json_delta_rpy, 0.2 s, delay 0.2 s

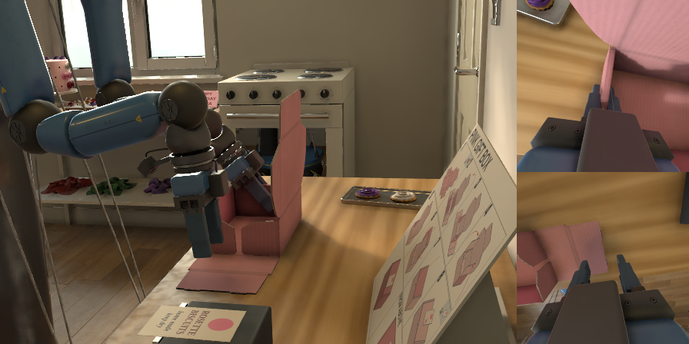R 493 -315 84, 11 0 -99, 0 -100 0, 51. L 511 63 34, 63 1 -77, 0 -100 -1, 14. Base. Camera 807 -1195 435, -24 94 -25, 97 24 -4

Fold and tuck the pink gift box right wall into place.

{"right": {"position": {"x": 0.7, "y": -7.7, "z": -11.0}, "rotation": {"roll": -0.2, "pitch": 1.1, "yaw": 0.0}}, "left": {"grip": 0.10}}
